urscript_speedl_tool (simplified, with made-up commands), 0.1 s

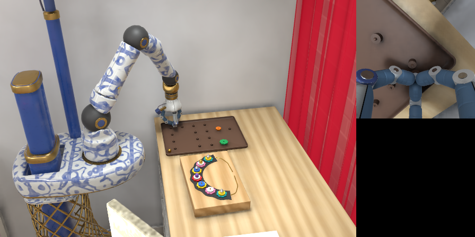R -60 1017 1629, 0 100 1, -29 -1 96, 3, tips 0 -10 132, 8 5 132, -8 5 132. Base. Camera 1871, -2 52 86, 100 4 0

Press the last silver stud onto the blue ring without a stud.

speedl(in_tool([0.002, -0.024, -0.004, 0.00, 0.00, 0.00]), a=5)
rq_move(246)
set_thumb([0.000, 0.000, 0.000])
set_index([0.000, 0.000, 0.000])
set_middle([0.000, 0.000, 0.000])
set_base([0.000, 0.000, 0.00])
